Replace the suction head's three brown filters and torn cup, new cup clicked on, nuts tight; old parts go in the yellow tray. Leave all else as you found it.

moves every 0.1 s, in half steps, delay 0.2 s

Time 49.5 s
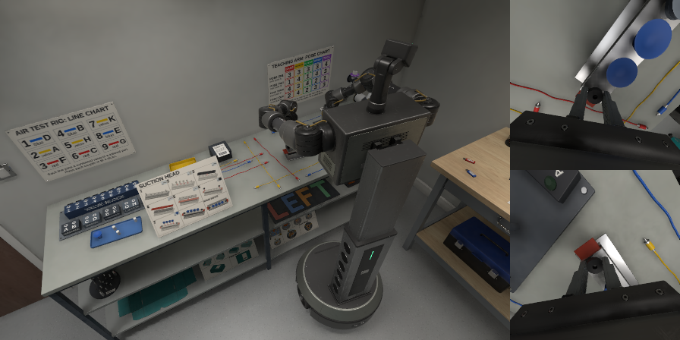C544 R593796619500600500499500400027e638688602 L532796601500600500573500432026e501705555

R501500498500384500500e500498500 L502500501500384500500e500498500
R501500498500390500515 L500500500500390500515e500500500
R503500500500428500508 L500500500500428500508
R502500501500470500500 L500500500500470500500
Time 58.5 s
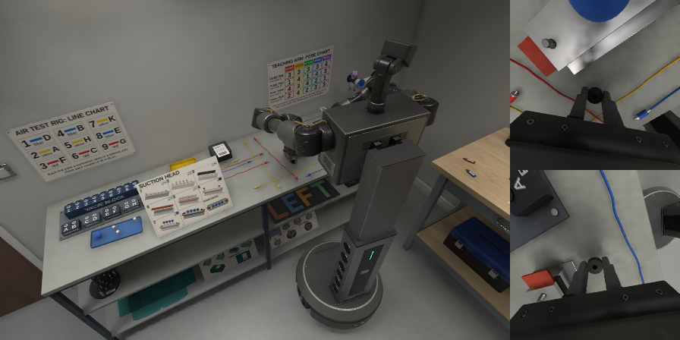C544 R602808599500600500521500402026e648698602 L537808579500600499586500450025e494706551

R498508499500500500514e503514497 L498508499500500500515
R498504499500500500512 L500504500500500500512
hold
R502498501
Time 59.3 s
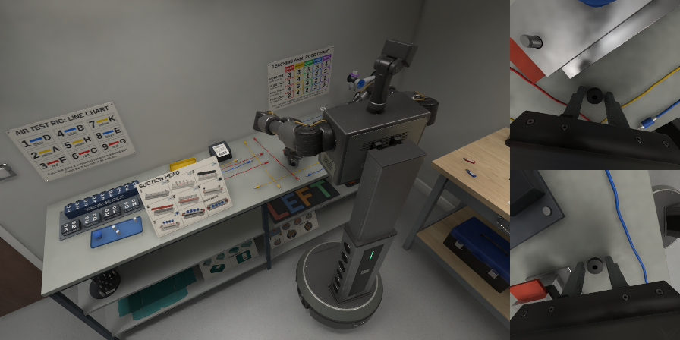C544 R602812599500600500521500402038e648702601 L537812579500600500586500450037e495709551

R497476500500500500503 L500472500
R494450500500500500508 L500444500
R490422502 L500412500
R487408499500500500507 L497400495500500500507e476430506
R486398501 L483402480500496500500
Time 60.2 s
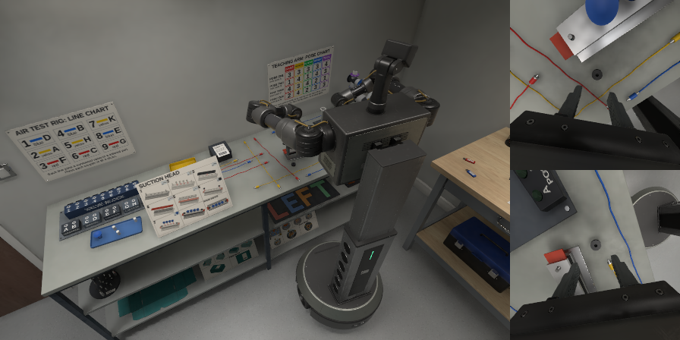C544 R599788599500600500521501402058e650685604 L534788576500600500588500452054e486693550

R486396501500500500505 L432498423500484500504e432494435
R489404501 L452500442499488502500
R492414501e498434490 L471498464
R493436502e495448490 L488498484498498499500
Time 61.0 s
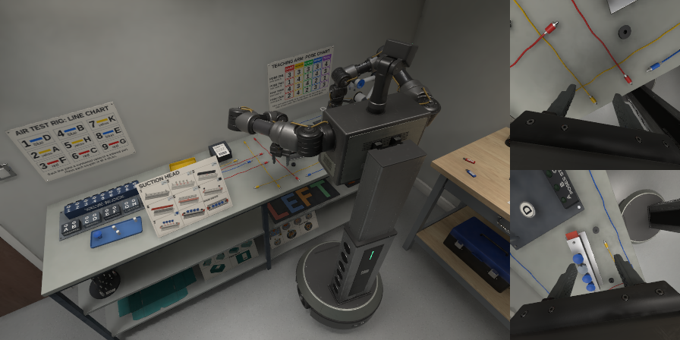C544 R595752600500600500520500402068e651659602 L516785555500600500593500464068e466690532

hold
hold
hold
hold
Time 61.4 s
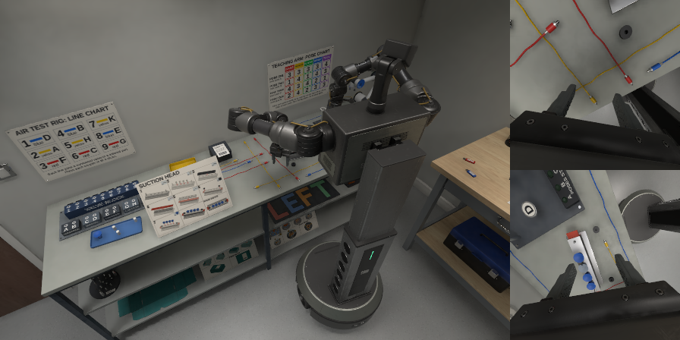C544 R595751600500600500520500402071e651659602 L516785555500600500594500465068e466690532

B500500499
B500500494
B500500486
B500500477
L503498503 B500500470
R504500501 B500500464
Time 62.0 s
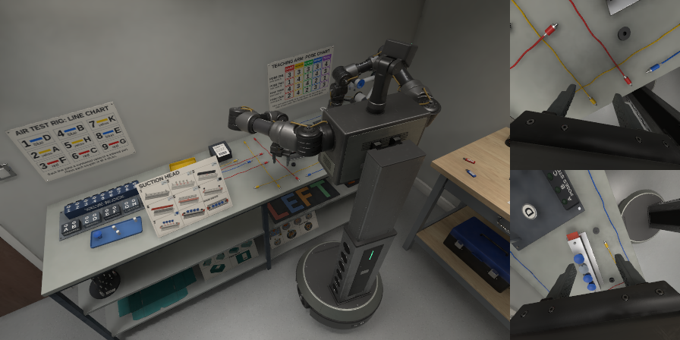C544 R596751600500600500519500402071e653659602 L517785556500600500593500464068e467690534

B500500457
R503500500500502500500 B500500450
L503500499500502500500 B500500444
B500500439
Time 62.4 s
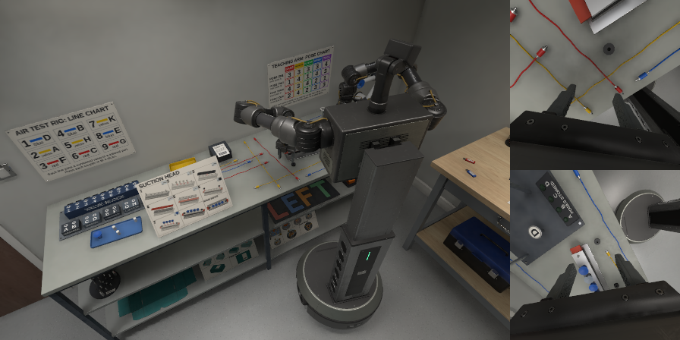C544 R610751600500600500509500400071e666659596 L526785565500600500589500454068e474690548

B500500433
B500500428
B500500424
B500500421
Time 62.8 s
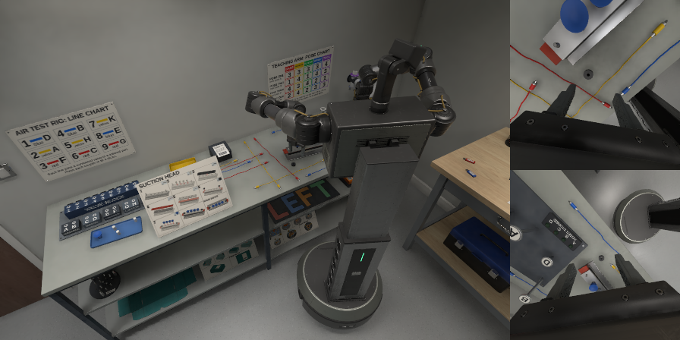C544 R632752598500600500490500400071e686659584 L543785578500600500579500439068e489690570

B500500418
B500500416
R502500498 B500500414
B500500412
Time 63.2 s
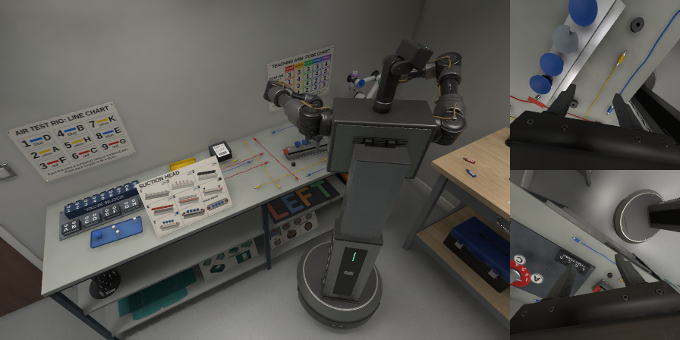C544 R659752589500600500468500405071e709659563 L568785589500600500563500422068e514690594

B500500411
B500500412
B500500413
B500500416
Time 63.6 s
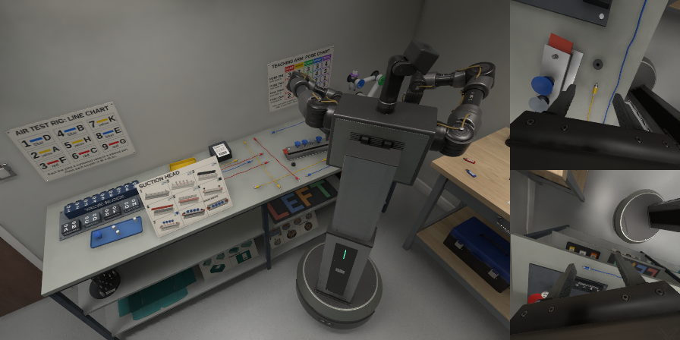C544 R686752572500600500445500416071e728659534 L598785595500600500542500409068e547690613

L500500500 B500500417
B500500420
B500500424
B500500429
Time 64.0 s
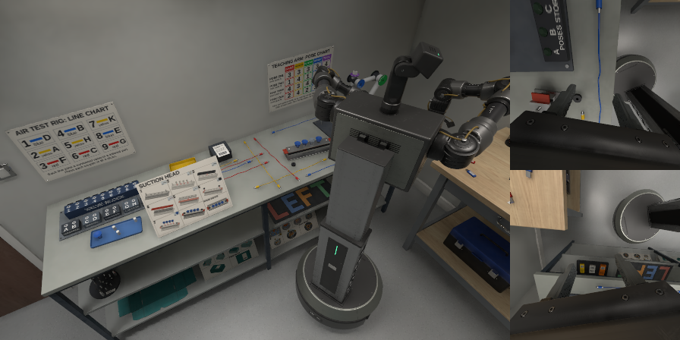C544 R708752549500600500426500432071e739659502 L628785593500600500518500402068e583690624

B500500432
B500500438
R497498502 B500500443
B500500449
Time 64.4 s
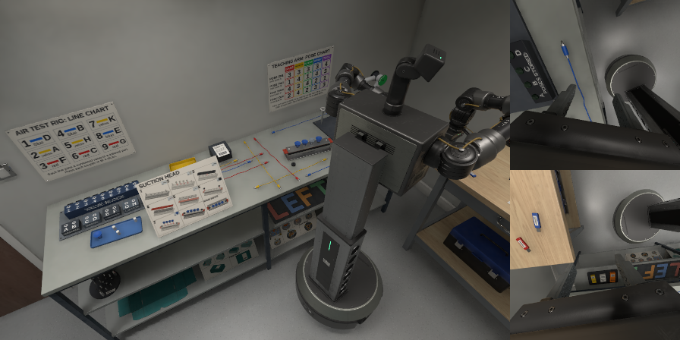C544 R721752526500600500414500449071e742659474 L653785586500600500497500400068e615690625

L498498501 B500500456
B500500464
R498500501 L497500502 B500500471
B500500478
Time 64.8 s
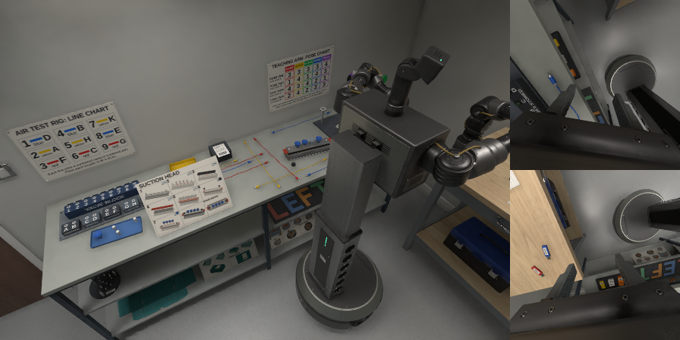C544 R727751508500600500407500463071e740659453 L669785578500600500482500402068e637690622

B500500485
R500500503 L499500501500498500500
B496500499
B488500501
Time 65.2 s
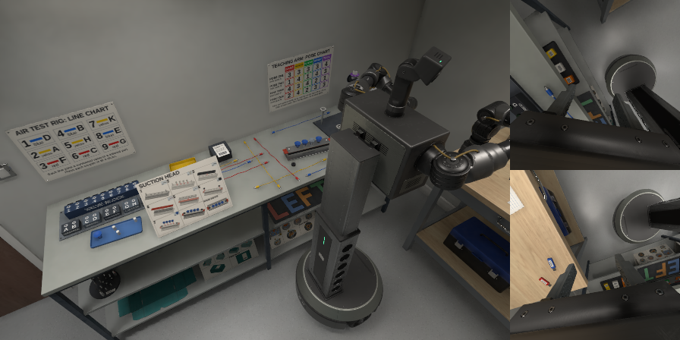C544 R729752500500600500405500469071e738659444 L675785573500600500475500403068e647690620

B477500501
R492496497500498500500 B467500500
B458500500
B450500500
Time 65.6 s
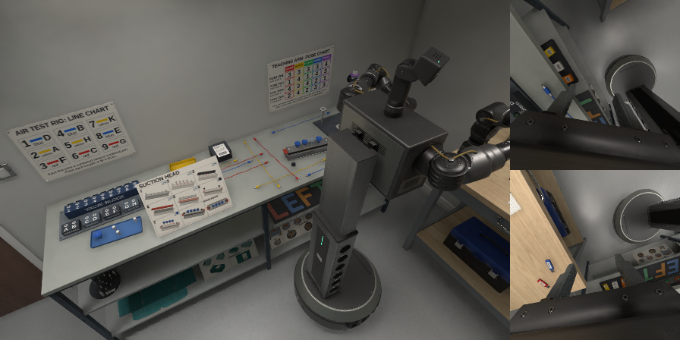C544 R726752499500600500405500469071e734659442 L672786572499600500476500403068e643690618

B442500501
B436500500
B432500500
L496498498 B429500500
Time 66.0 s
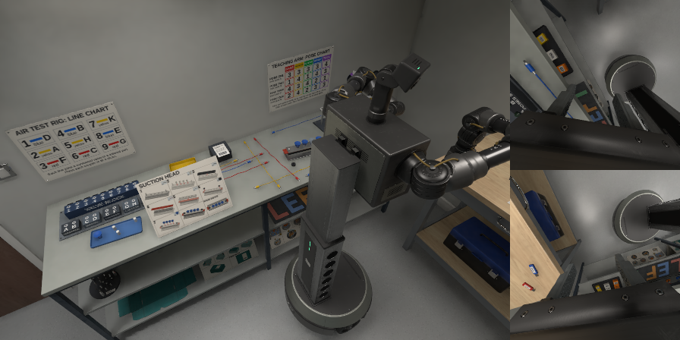C544 R707752490500600500405500468071e716659434 L653785563500600500476500403068e625690610

B430500501
B429500501
B431500501
B435500500
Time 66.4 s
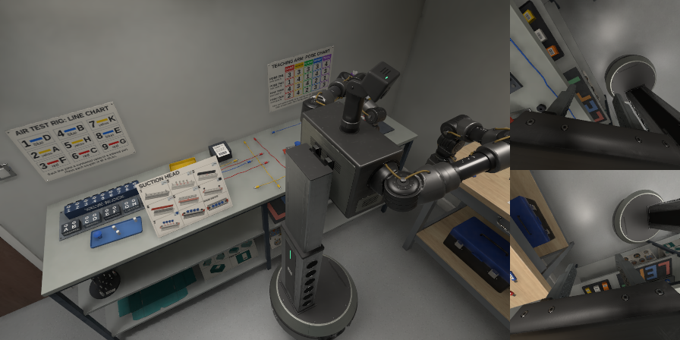C544 R680751478500600500405500468071e689659423 L626785552500600500476500403068e598690598

B441500500
B448500500
B455500501
B465500500
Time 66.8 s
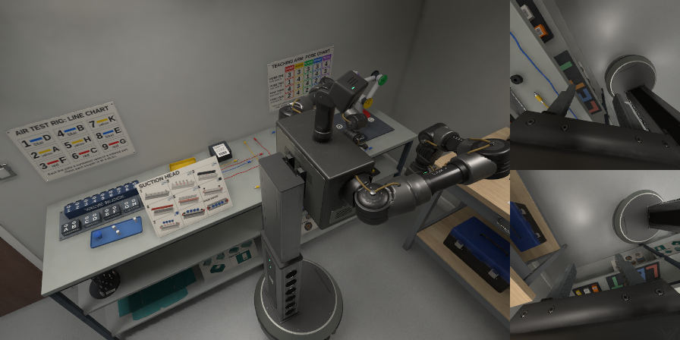C544 R655751467500600500405500468071e665659412 L601785541500600500476500403068e573690587

B475500500
B485500500
hold
hold
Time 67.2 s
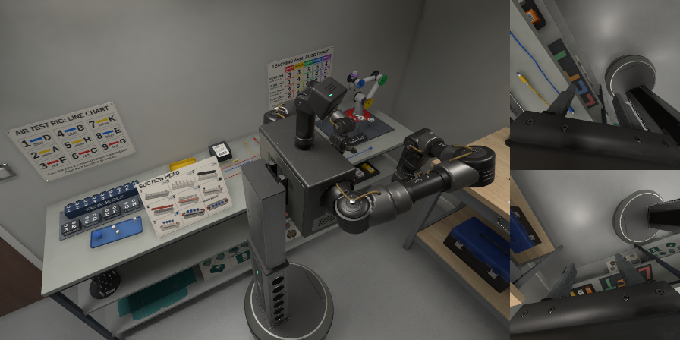C544 R641751461500600500405500468071e650659406 L587785534500600500476500403068e559690581

hold
hold
hold
hold
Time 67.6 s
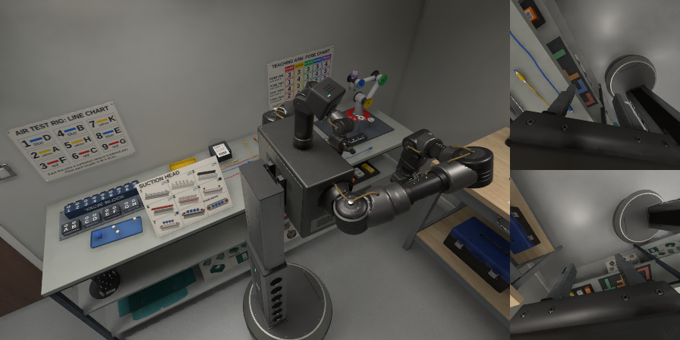C544 R640752461500600500405500468071e649659405 L586785534500600500476500403068e558690580

hold
hold
hold
hold
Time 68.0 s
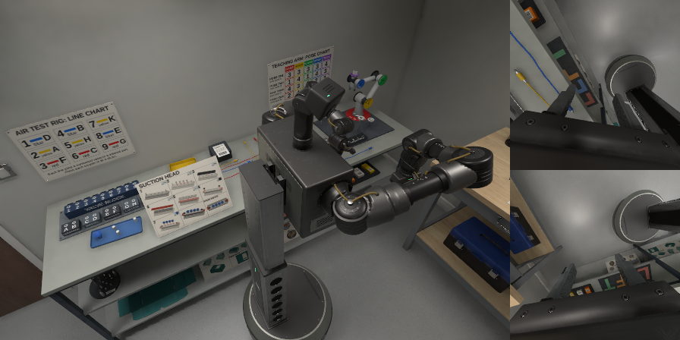C544 R640751461500600500405500468071e649659405 L586785534500600500476500403068e558690580

L490498525500496500500
L482496554500490500500
L473496587500484500500
L468498605500480500500
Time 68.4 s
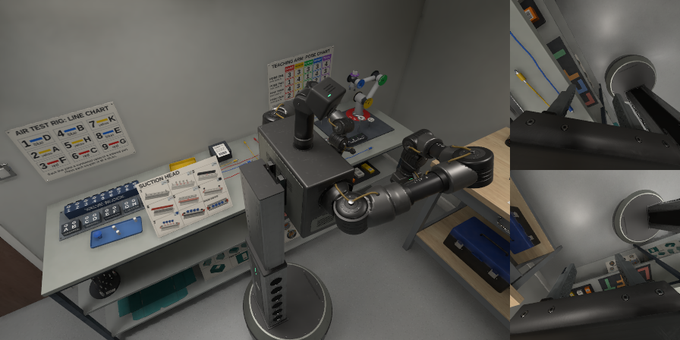C544 R640752461500600500405500468071e649659405 L585785535500600500477500403068e556690581

L465498613500480500500
L465496613500480500500e406480537
L466494612501480499500
L467494609501478499500
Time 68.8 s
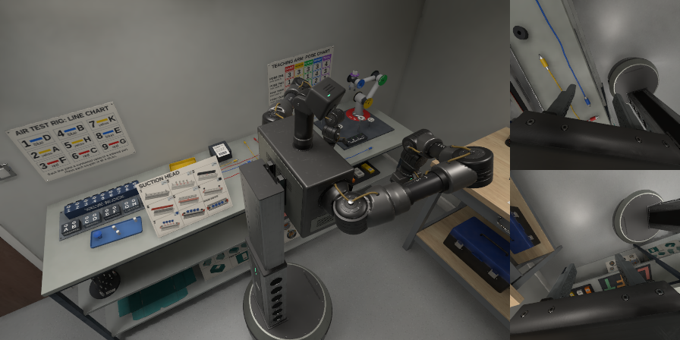C544 R640752461500600500405500468071e649659405 L579785555499600500490500401068e539688590

L465496610500478500500
L466496612500480500500
L466496612500480500500
L468496610500480500500e459490505
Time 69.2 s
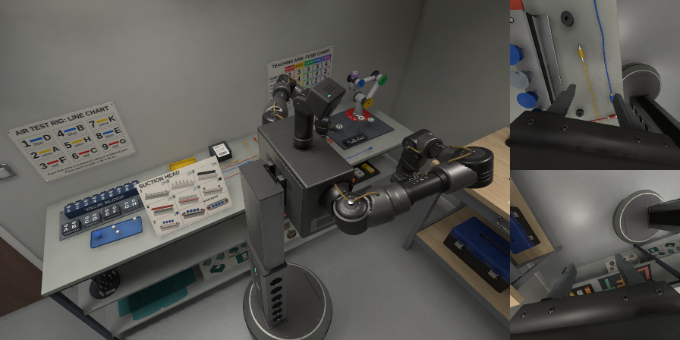C544 R640752461500600500405500468071e649659405 L572784578500600500505500400068e522686595

L468496605503480500500e467490503
L471496594503482500500e480494502
L478496568501486501500
L487498545500492500500
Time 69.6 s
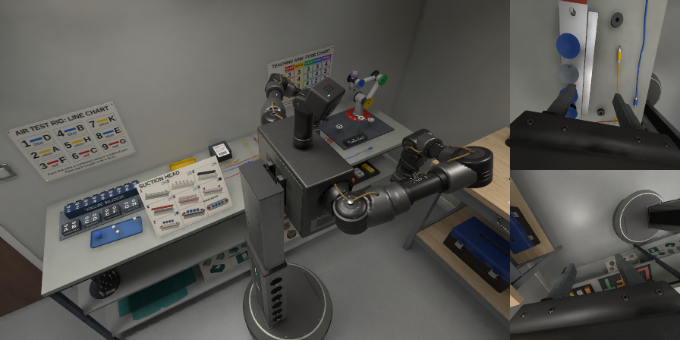C544 R640752461500600500405500468071e649659405 L565783600500600500518500402068e513684596

L495500518
hold
L501498499
L500498500
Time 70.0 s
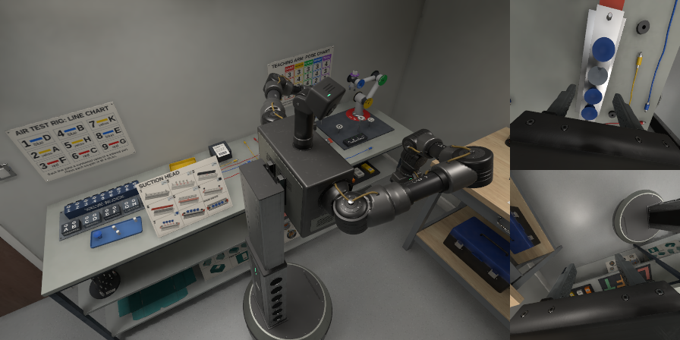C544 R640752461500600500405500468071e649659405 L562783611500600499525499403068e511684596

hold
hold
hold
hold
hold
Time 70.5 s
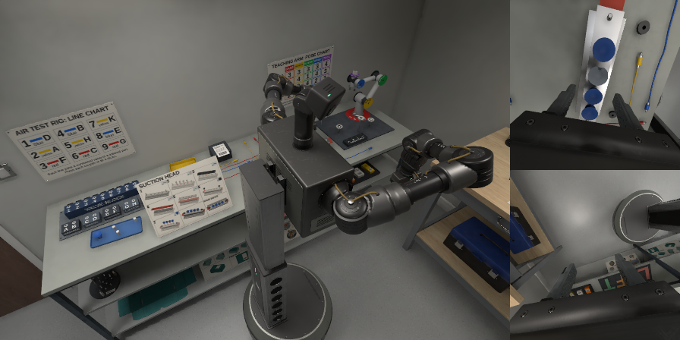C544 R640752461500600500405500468071e649659405 L562783611500600500525500403068e511684596

L501500499
hold
L501500499
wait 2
L500520497500496500500
L500542497500492500500
L500556497
L501554499
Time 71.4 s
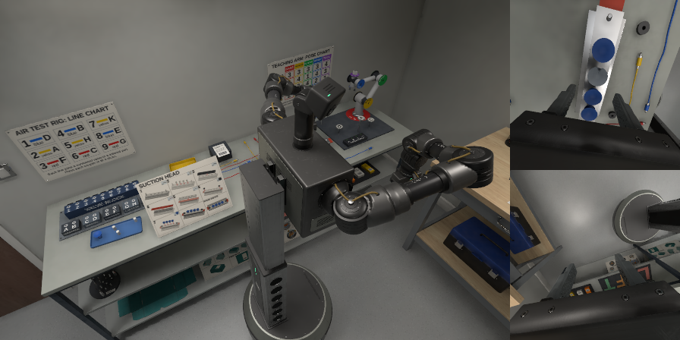C544 R640752461500600500405500468071e649659405 L562784610500600500526500403068e511684596

L500554500
L500550500
L499544499
L500536500
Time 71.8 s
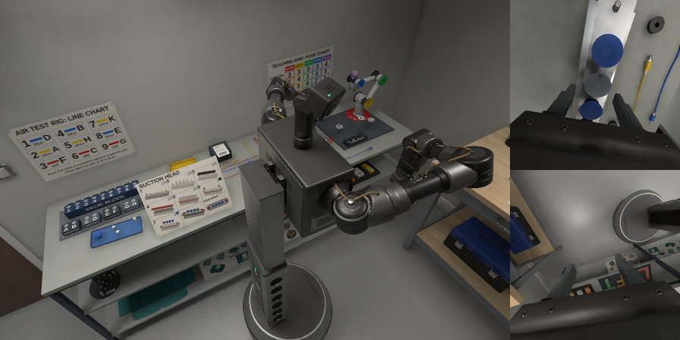C544 R640752461500600500405500468071e649659405 L563795610500600500528500404068e515690595

L500522500
hold
hold
L499498499501500499470
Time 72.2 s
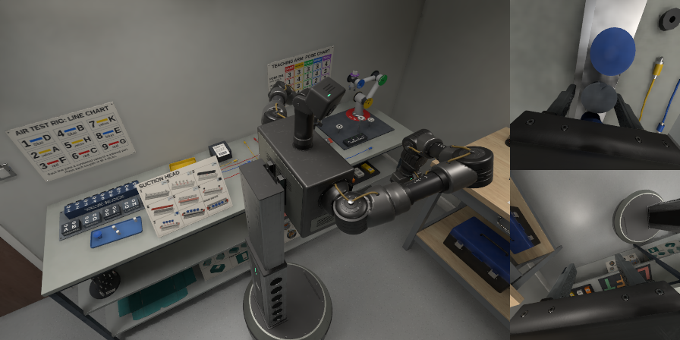C544 R640752461500600500405500468071e649659405 L563803610500600500528500404068e518695594

hold
hold
hold
L501500499
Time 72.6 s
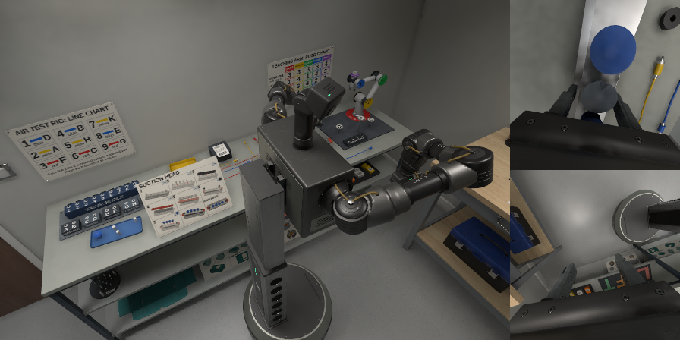C544 R640752461500600500405500468071e649659405 L562803610500600500528500404057e517694594

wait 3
L501484499
L501466499e497476506
L501444499
L500428500
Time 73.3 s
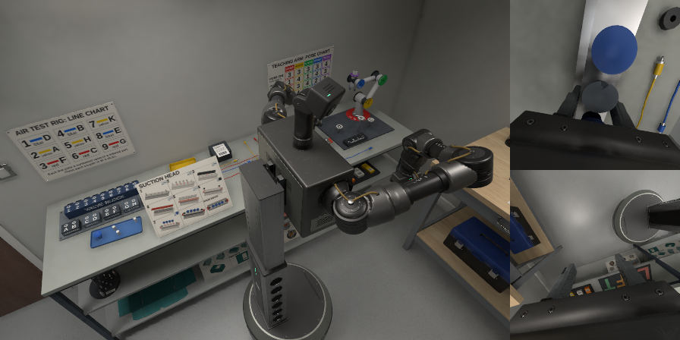C544 R640752461500600500405500468071e649659405 L562802610500600500528500404050e517694594

L496410504500500500500
L487402515500498500500
L463432539500492500500
L437476565500486500500
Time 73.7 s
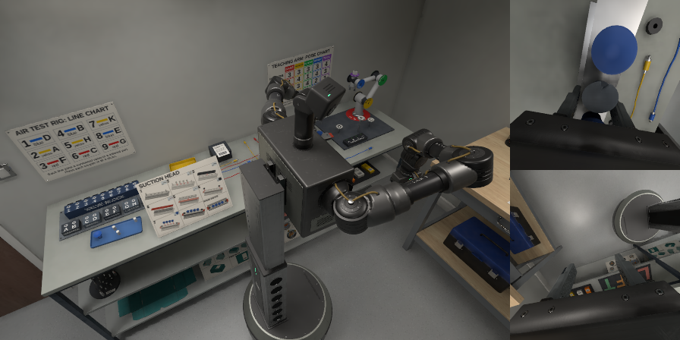C544 R640752461500600500405500468071e649659405 L562790611500600500528500404050e513687596

L421510583500482500500
L421522585500482500500
L430538577501484501500
L442552564501486501500
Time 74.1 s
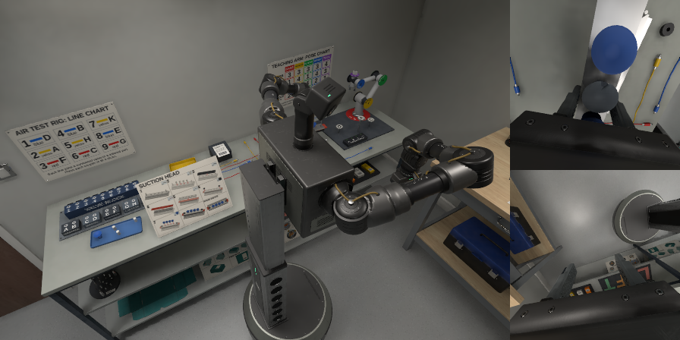C544 R640752461500600500405500468071e649659405 L552783622500600500536500407050e504684596

L464576538e533538497
L484592515
L497588500
L500566497
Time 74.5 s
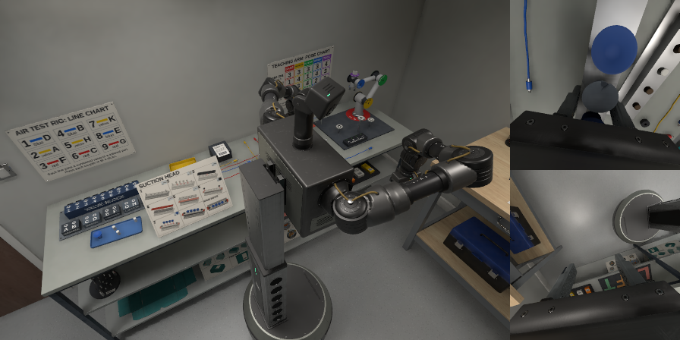C544 R640752461500600500405500468071e649659405 L539795635500600499545500411050e506690596

L502540496
L502522496
L500510497
L500506497500500500515
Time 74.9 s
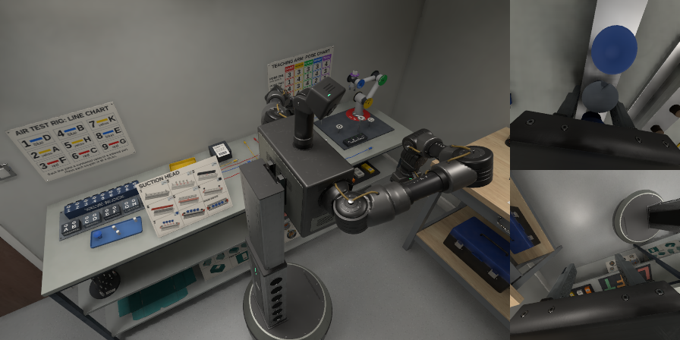C544 R640752461500600500405500468071e649659405 L539810636500600500544500410050e513700594

L499502499500500500512
hold
hold
hold
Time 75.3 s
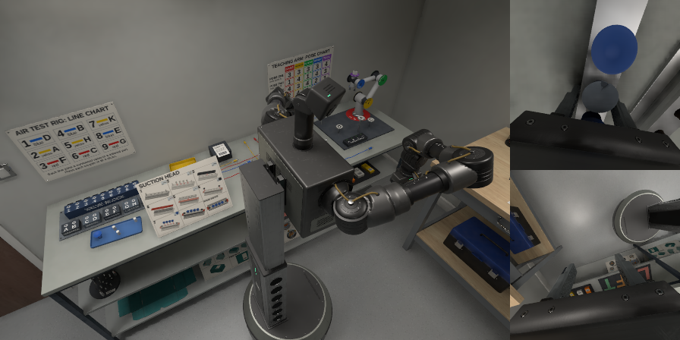C544 R640752461500600500405500468071e649659405 L539812635500600500544500410061e514702593

hold
hold
L499476499
L500452500
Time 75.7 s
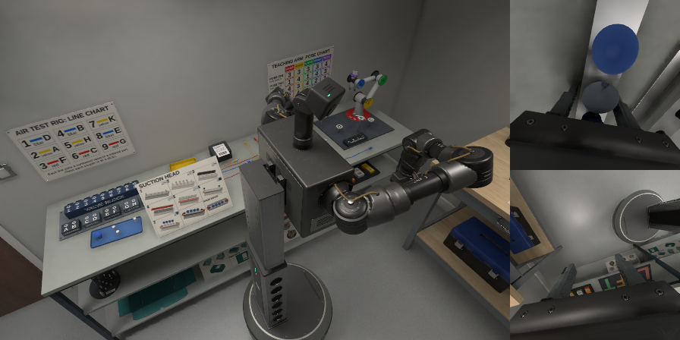C544 R640752461500600500405500468071e649659405 L539812636500600500544500410062e514702593

L500424500
L500410497500500500497
L501404486500502500500
L504412469499506501485
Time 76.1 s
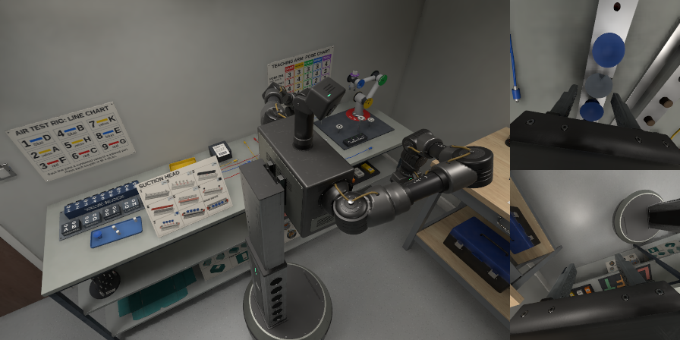C544 R640752461500600500405500468071e649659405 L539801636500600500544500410062e510696595

L513442440499514501500e455462501
L517476414499522501474e465474500
L519496399499526501500
L519502399500526500469
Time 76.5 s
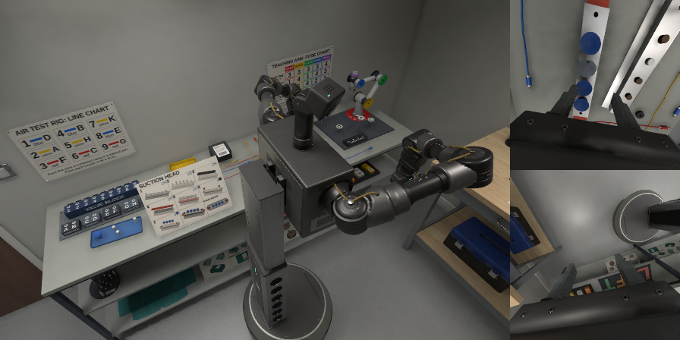C544 R640752461500600500405500468071e649659405 L541786627500600501538500408062e499686596

L518514413500522500500
L513524431497516500500
L509528459497510500500
L502526485
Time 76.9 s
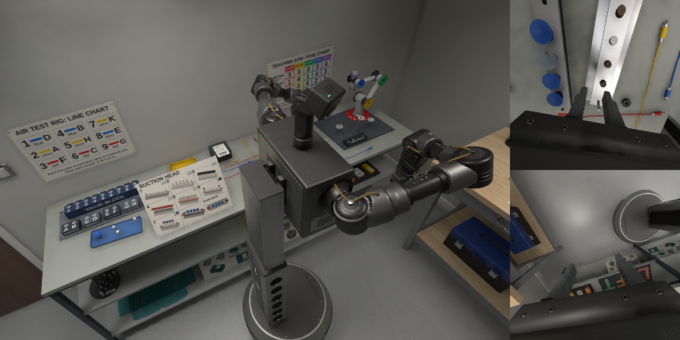C544 R640752461500600500405500468071e649659405 L545788608500600501522501403028e495684595

L500516497
hold
hold
hold
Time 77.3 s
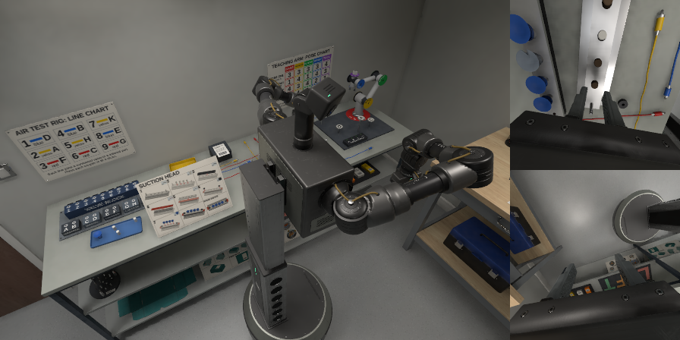C544 R640752461500600500405500468071e649659405 L545792605500600500520500402028e497686596

hold
L500500500
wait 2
L500516500
L500534500
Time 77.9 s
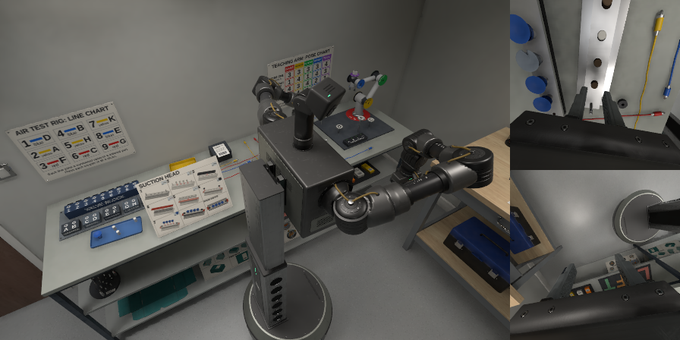C544 R640752461500600500405500468071e649659405 L545792605500600500520500402028e497686596

L500542500
L500540500
L500534500
L499524501
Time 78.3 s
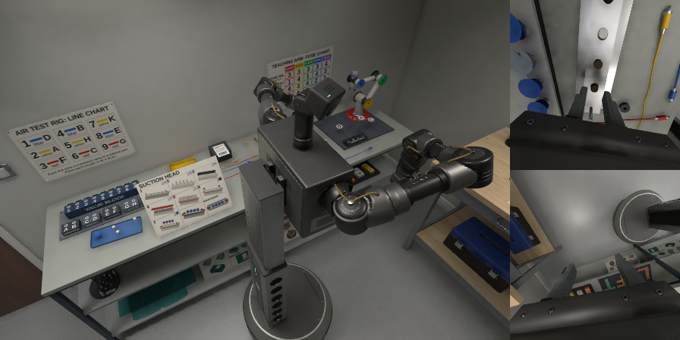C544 R640752461500600500405500468071e649659405 L545797605500600500520500402028e499689596

L500512500
hold
hold
L500500500500500500484
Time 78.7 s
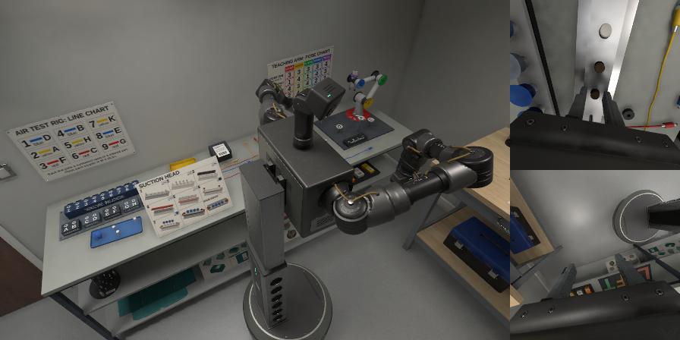C544 R640752461500600500405500468071e649659405 L545803605500600500520500402028e501691595

hold
hold
hold
hold
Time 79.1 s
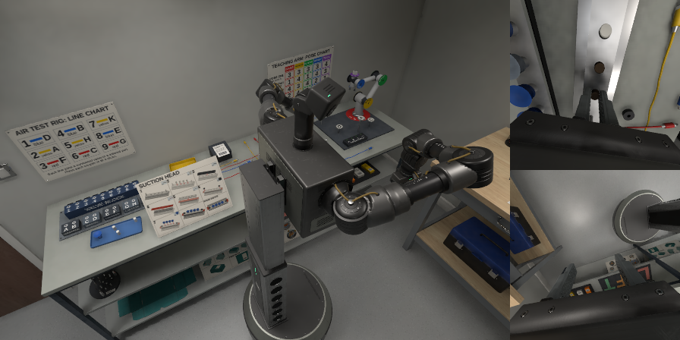C544 R640752461500600500405500468071e649659405 L545803605500600500520500402015e501691595

hold
L499474499
L500446500
L501418501
L504408507
L515424532500502500500e497470503
